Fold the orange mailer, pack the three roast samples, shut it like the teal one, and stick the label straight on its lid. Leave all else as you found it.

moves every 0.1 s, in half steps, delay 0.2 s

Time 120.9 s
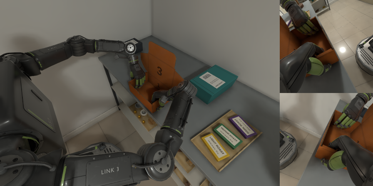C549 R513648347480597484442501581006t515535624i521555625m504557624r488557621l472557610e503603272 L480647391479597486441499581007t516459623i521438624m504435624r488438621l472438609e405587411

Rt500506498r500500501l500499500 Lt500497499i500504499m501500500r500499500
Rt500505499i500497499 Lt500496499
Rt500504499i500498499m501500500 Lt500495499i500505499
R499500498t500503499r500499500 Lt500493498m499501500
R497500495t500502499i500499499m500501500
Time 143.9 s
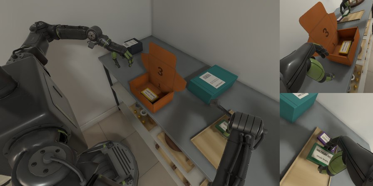C549 R586635307500600500585499552053t515511624i524579626m507579625r490542557l478542551e520595233 L467615402518597483403521513057t515489625i524417626m506417625r490460566l478460559e360571423

R413468531500496500500e500492494
R397482537500496500500e500500500
R388490541499496502500
R385492542499496502500
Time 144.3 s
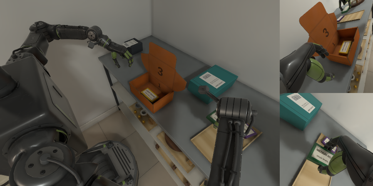C549 R572624312500600500584500554053t515511624i524579626m507579625r490543556l478542551e520592231 L467615402519597483403521513057t515489625i524417626m506417625r490460566l478460559e360571423

R387492544499494502500
R392494548
R398496556500496500500
R406496564500496500500
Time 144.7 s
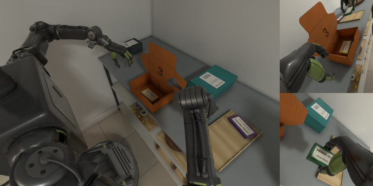C549 R548622322500600500583500556053t515511624i524579626m507579625r490543556l478542551e521594234 L467615402518597483403521513057t515489625i524417626m506417625r490460566l478460559e360571423

R415498572e510512594
R425500581498496501500
R433502588
R437502591500498500500
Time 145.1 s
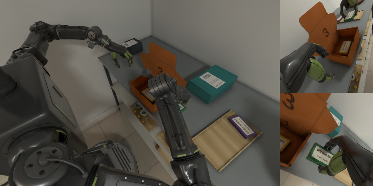C549 R528622336500600501582500558053t515511624i524579626m507580625r490543556l478542551e524598251 L467615402518597483403521513057t515489625i524417626m506417625r490460566l478460559e360571423

R439504589
R442508584500498500500
R446514579e474500584
R459532561502498499500
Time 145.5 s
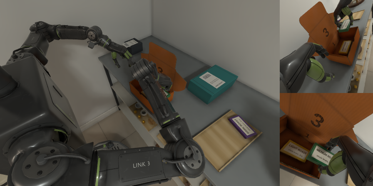C549 R514623357500600500581501559053t515511624i524579626m507580625r490543556l478542551e522600275 L467615402518597483403521513057t515489625i524417626m506417625r490460566l478460559e360571423

R473550540
R485568519
R495574505
R499564498
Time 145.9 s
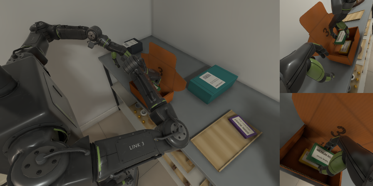C549 R505630371500600500580500560053t515511624i524579626m507579625r490543556l478542551e516602289 L467615402519597483403521513057t515489625i524417626m506417625r490460566l478460559e360571423

R499544496
R499520498
R501504498
hold
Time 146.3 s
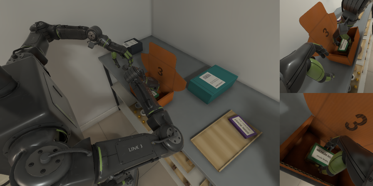C549 R504644372500600500580500560053t515511624i524579626m507579625r490543556l478542551e513609287 L467615402519597483403521513057t515489625i524417626m506417625r490460566l478460559e360571423

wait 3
R499498496
R502498494
hold
hold
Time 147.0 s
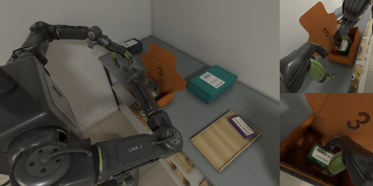C549 R504645372500600500580500560053t515511624i524579626m507580625r490543556l478542551e513609287 L467615402519597483403521513057t515489625i524417626m506417625r490460566l478460559e360571423

hold
Rt501506500i500497500m500497500
Rt501500500i500499500m500499500
Rt500498500i500502500m500502500
Rt500496500i500504500m500504500
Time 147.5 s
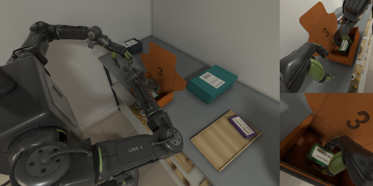C549 R504645372500600500580500560054t516511624i524580626m507580625r490543556l478542551e513610287 L467615402519597483403521513057t515489625i524417626m506417625r490460566l478460559e360571423

Rt499492500i500511500m500510500r500499502l500499501
Rt499493500i500509500r500497503l500499503
Rt499497500m500505500r500498506
Ri500501500r500499504l501498506
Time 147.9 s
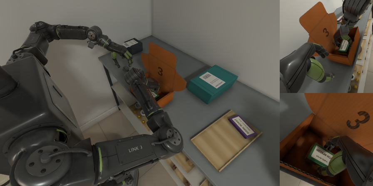C549 R504645372500600500580500560067t515505624i524587626m507587625r490542557l478541552e513609287 L467615402519597483403521513057t515489625i524417626m506417625r490460566l478460559e360571423

R499492498r500500503l501500503
R499482498t500501500r500500502l500501503
R497460495r500500502l500500502e508478508
R496430493r500500502l501499503e513464512
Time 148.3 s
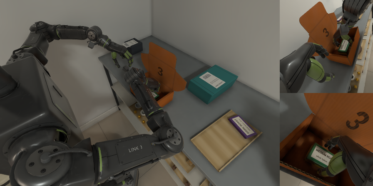C549 R504644372500600500580500560071t515503624i524590626m507590625r490540562l479540557e513609287 L467615402519597483403521513057t515489625i524417626m506417625r490460566l478460559e360571423

R505418481500502500500r500500502l501499502
R519428460500504500500r500500502
R540450436500506500500
R556470415499508502500
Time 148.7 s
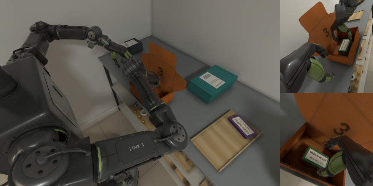C549 R505630369500600501580500560071t515504624i524590626m507590625r490540565l479539559e516603288 L467615402519597483403521513057t515489625i524417626m506417625r490460566l478460559e360571423

R565480402499510502500e528492404
R568484398500512500500e523486397
R569486403500510500500e515484396
R572488407498510499500e508484399
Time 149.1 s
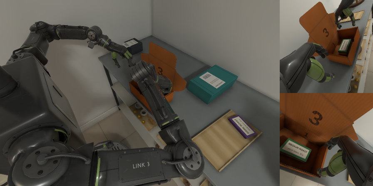C549 R517624350500600501584500554071t515504624i524590626m507590625r490540566l479539560e522601272 L467615402519597483403521513057t515489625i524417626m506417625r490460566l478460559e360571423

R581492420500510500500
R592496435500510500500
R602502453500510500500
R608506467500508500500
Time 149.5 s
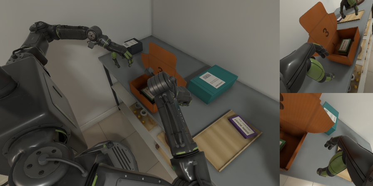C549 R534622331500600501588500547071t515504624i524590626m507590625r490540566l479539560e524597249 L467615402519597483403521513057t515489625i524417626m506417625r490460566l478460559e360571423

R614508476500506500500
R619510482500508500500
R620510484501508498500
R620510486501508498500e506490522
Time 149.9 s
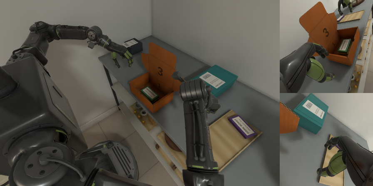C549 R558624324499600500591501542071t515504624i524590626m507590625r490540566l479539560e523595241 L467615402519597483403521513057t515489625i524417626m506417625r490460566l478460559e360571423

R620510486501508498500e510486534
R620510486501506498500
R613512487501506496500
R606514489501508496500
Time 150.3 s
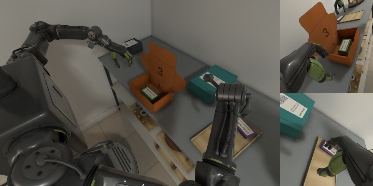C549 R585626320499600500593501537071t515504624i524590626m507590625r490540566l479539560e524593246 L467615402519597483403521513057t515489625i524417626m506417625r490460566l478460559e360571423

R587524490
R557538495501504498500
R530534498
R510516501
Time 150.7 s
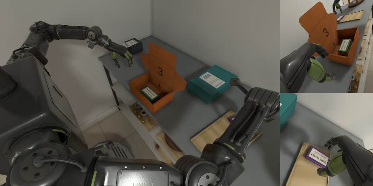C549 R606631317499600500594501533071t515504624i524590626m507590625r490540566l479539560e526591259 L467615402518597483403521513057t515489625i524417626m506417625r490460566l478460559e360571423

R499502502
hold
hold
hold
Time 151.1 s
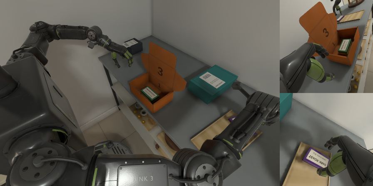C549 R609635317499600500595500532071t515504624i524590626m507590625r490540566l479539560e526591263 L467615402519597483403521513057t515489625i524417626m506417625r490460566l478460559e360571423

hold
R498498501
hold
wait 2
R497518497
